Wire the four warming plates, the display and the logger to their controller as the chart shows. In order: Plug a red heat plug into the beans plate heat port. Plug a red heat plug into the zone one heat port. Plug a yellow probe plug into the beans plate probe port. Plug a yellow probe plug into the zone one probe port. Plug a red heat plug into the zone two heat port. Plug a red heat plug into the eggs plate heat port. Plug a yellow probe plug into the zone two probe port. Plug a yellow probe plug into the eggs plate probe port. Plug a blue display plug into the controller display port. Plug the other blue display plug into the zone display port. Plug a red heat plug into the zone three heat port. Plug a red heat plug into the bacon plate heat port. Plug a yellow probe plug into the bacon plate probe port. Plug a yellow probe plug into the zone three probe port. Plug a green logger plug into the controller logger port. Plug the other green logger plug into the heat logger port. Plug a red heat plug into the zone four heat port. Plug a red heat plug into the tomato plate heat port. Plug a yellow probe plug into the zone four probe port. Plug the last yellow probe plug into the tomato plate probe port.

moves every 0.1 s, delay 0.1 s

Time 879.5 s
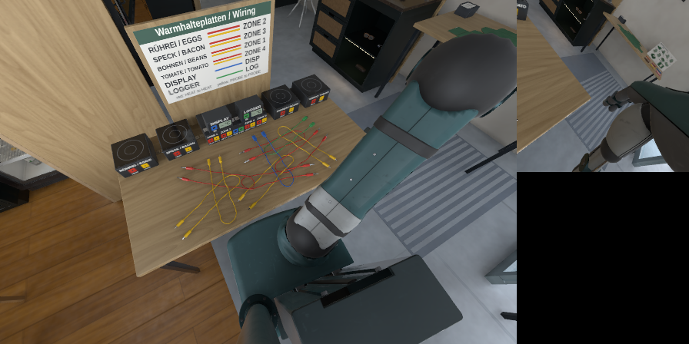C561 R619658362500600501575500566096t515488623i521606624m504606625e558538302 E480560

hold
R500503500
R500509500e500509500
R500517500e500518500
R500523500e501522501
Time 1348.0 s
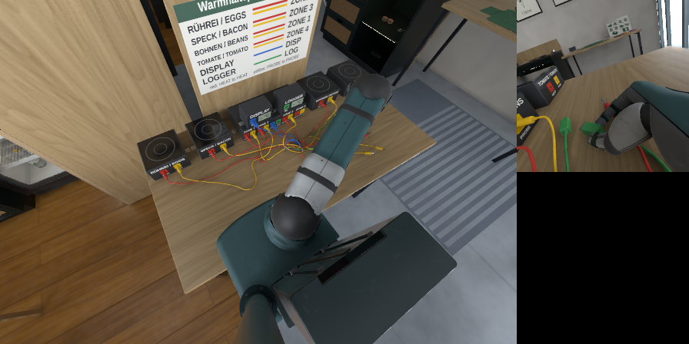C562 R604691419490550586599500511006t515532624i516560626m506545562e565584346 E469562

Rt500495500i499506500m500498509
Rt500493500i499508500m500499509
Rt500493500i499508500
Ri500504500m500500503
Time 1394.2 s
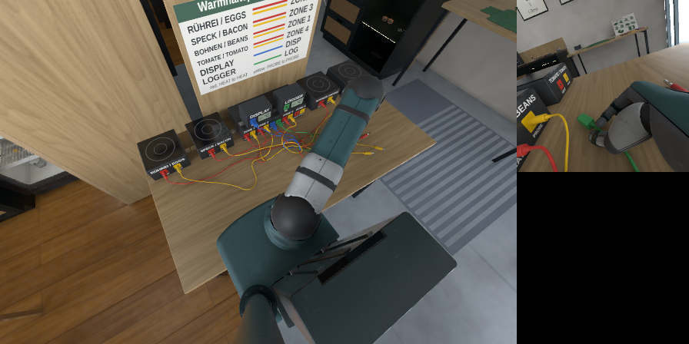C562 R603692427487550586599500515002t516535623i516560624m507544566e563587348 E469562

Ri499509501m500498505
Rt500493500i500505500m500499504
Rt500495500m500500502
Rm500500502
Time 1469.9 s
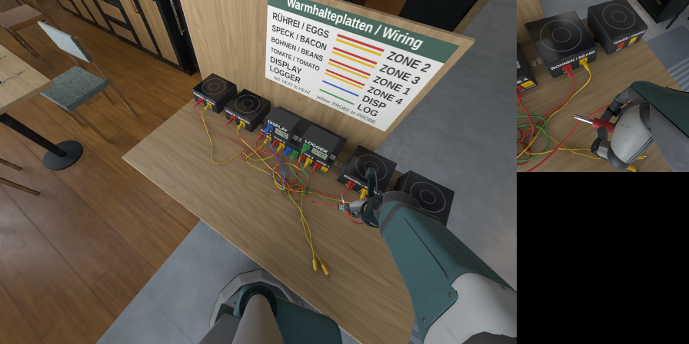C562 R564646294453580537583554489001t516536606i518559608m506545562e530535213 E608562

R505501498503515503500t501508496i500492495
R502500498501507501500t502508496i497493496
R501500499500502500500i501492496
hold
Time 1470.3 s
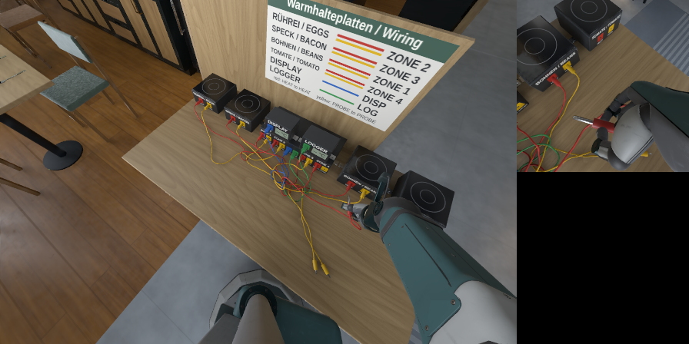C562 R566647294459576550576559472001t515536606i518559608m506545562e530535213 E608562

hold
hold
hold
R508502498500502500500
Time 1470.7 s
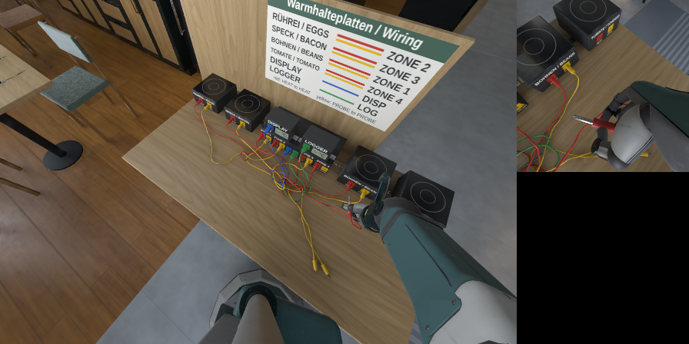C562 R566647294459576550576559472001t515536606i519559608m506545562e530535213 E608562

R518506495500504500500
R527509493500506500500
R533510493500507500500
R536511492500508500500
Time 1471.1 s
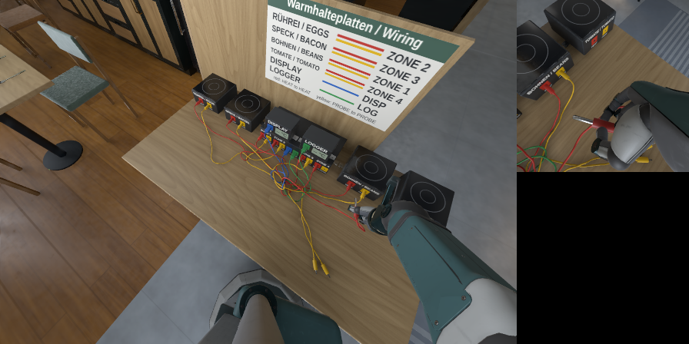C562 R575650292463576553573559466001t515536606i519559608m506545562e535537215 E608562

R537511491500508500500t502509496i501491495m500500501
R537511491500507500500
R537511491500507499500
R536512491501507499500i502490495
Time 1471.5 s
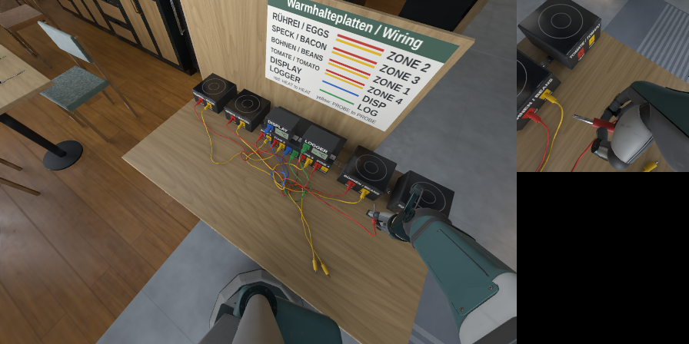C562 R589654289468576556569559459001t515536606i518559608m506545563e541540217 E608562

R536512491500507500500t502508496i502491495
R533512492500506500500
R530513493500505500500t502509496
R528513494500505499500t502511495i502489494
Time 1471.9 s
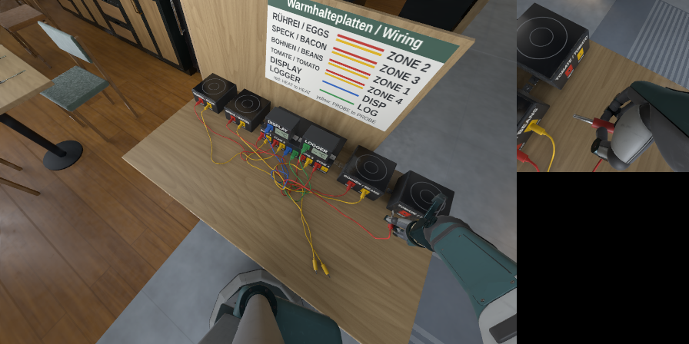C562 R604659286474576559565559452001t516536606i519559608m506545563e549545219 E608562

R527514494501505499500t501509496i501491495
R526515494500504499500t501508496
R524516496500504500500t501510495i501490494
R522519498t502509496i502491495
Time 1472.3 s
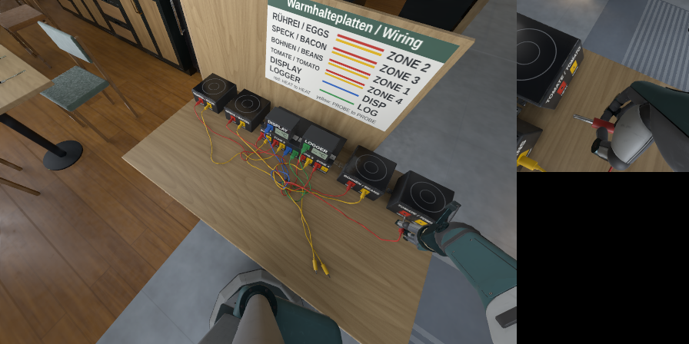C562 R617667284479576561562559448001t515536606i518559608m506545563e559553222 E608562

R519521500500502500500
R515521501t502511495i502489494
R512522503t501509496i501491495
R509523505t501511495i502489494
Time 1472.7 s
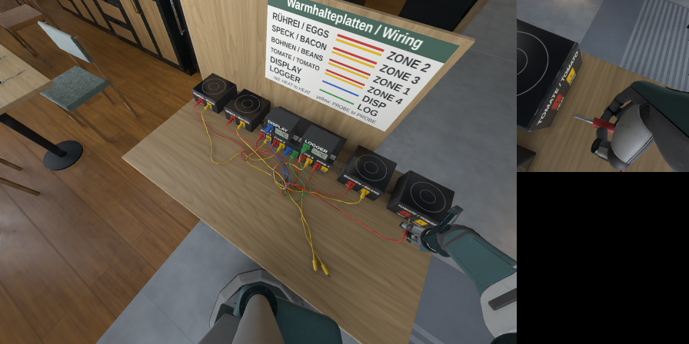C562 R624675284480576561560559446001t515536606i518559608m506545563e564559224 E608562

R507523506t502513493i503487492
R505520506t503515492i503486491
R504516505t503516491i503484490
R502509502t503518490i503483490
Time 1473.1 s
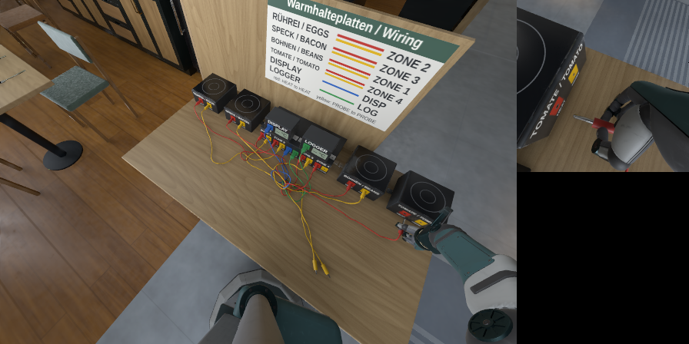C562 R628685287480576561560559446001t515536606i518558607m506545563e568568228 E608562

Rt503516491i503485491
Rt503512494i501489494m500500499
Rt503508496i501493496
Ri502492496
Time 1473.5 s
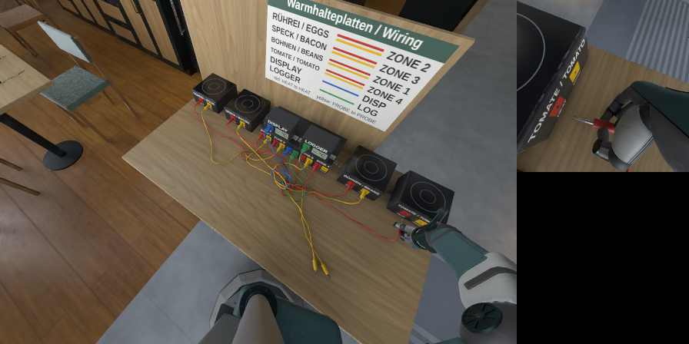C562 R628687288480576562560559446000t514536606i518558607m506545563e569570228 E608562

Rt502508496
hold
hold
R501500501500501501500
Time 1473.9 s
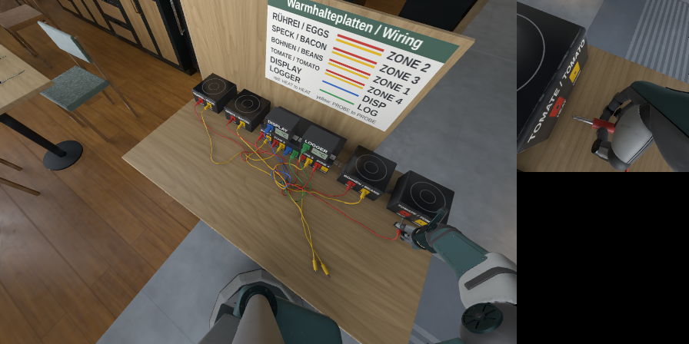C562 R628687288480576562560559446001t515536606i520558608m506545562e569570228 E608562

R503500503499502502500
R504501505498503504500
R506501507497504506500
R506501506497504505500t502510495i501491495m500500501
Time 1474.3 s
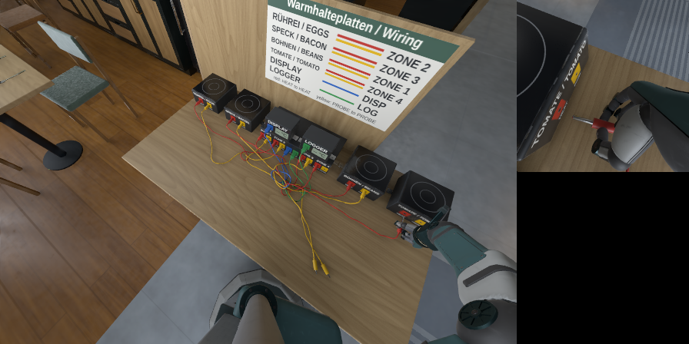C562 R630687289479577561555560442001t515536606i520558608m506545562e571573230 E608562

R504501504498503504500t502512494i501489494
R502501502499502502500t503513493i501488493
Rt503515492i501486492
R500499500t503513494i502488493
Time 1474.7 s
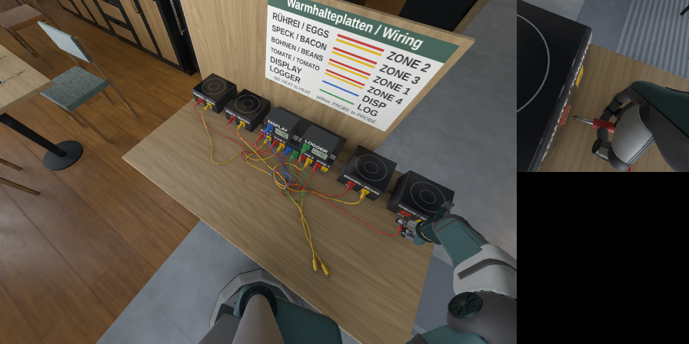C562 R631688291478578559550561438001t514536606i519558608m506545563e571576231 E608562

Rt502508496i501492495m500500499
Ri499493496
Ri501492496
hold
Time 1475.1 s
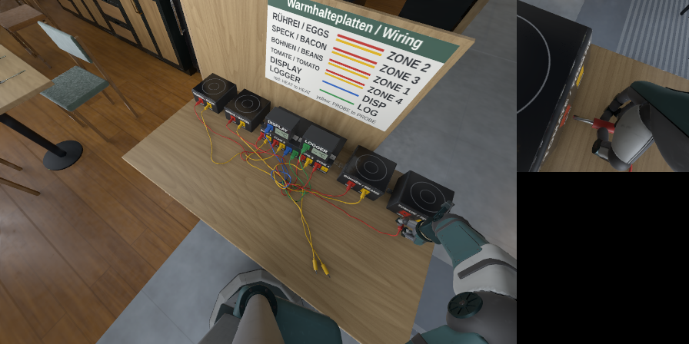C562 R631688291478577559550561439001t514536606i519558608m506545562e571576231 E608562

hold
R502500503
R504500506
R505500507
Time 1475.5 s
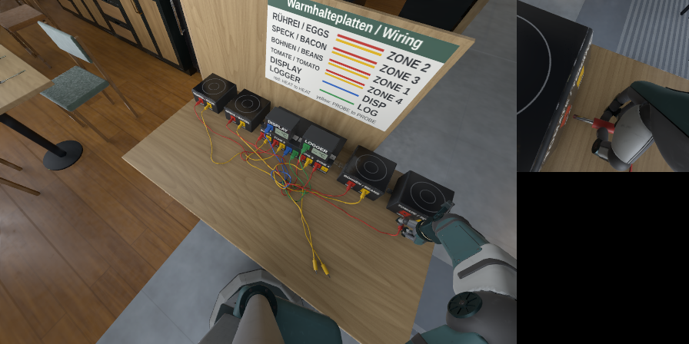C562 R631688292478577559550561439001t515536606i519558608m506545562e572576231 E608562

R504500506
R502500503501501499500
R501500501
R500500500500500500500
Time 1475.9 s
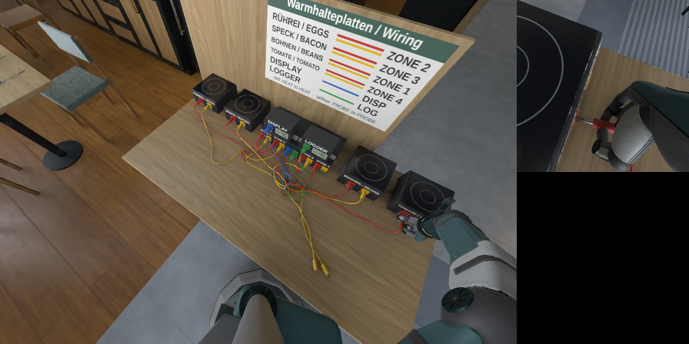C562 R633688294479577560550561439001t514536606i519558608m506545562e572578232 E608562

hold
hold
hold
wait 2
R501499500
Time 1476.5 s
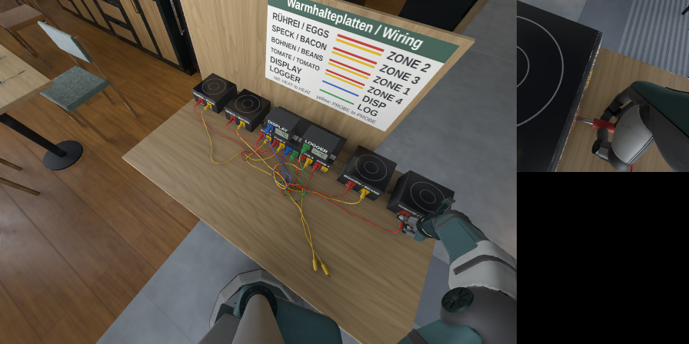C562 R633688294479577560550561439001t514536606i519558608m506545562e572578232 E608562

R503499504500501500500
R505500508501502500500
R505500508
R504499507t503509496i502491495m500500501
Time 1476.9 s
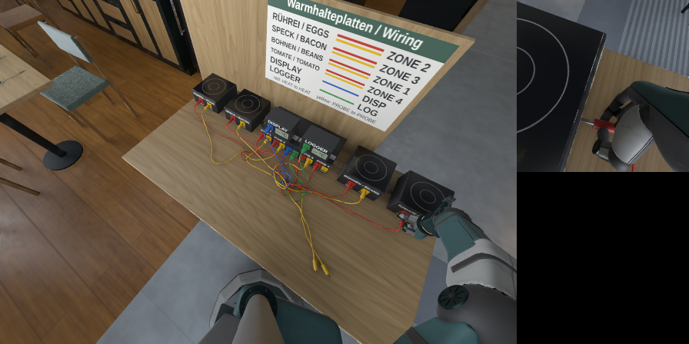C562 R634688296480577561549562438001t513536605i518559608m506545562e572580233 E608562

R504499507t504511495i502489493
R504499506t504513494i502487493
R505498507t504514493i502486492
R506499508t505516492i503485491
